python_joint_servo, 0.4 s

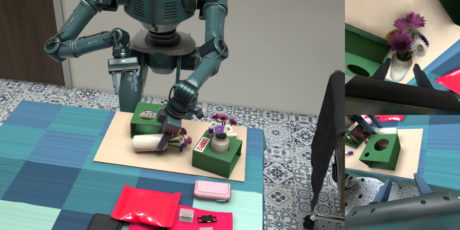R joints 39 34 -63 135 16 -88 -124, 411 -57 77, 66 25 -71, 35 -94 0, 60. L joints 72 7 -45 32 -115 89 115, 639 114 52, -1 -36 -93, 99 15 -7, 61. Torso joints 332. Camera 1734 291 962, -80 -10 -59, -15 99 3
right.servo_j([0.686, 0.592, -1.105, 2.350, 0.283, -1.542, -2.169])
right.gripper.move(0.060)
left.servo_j([1.248, 0.129, -0.783, 0.557, -2.004, 1.552, 2.006])
left.gripper.move(0.061)
torso.move(0.332)

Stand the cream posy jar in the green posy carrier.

left.servo_j([1.227, 0.114, -0.792, 0.530, -2.008, 1.513, 1.989])
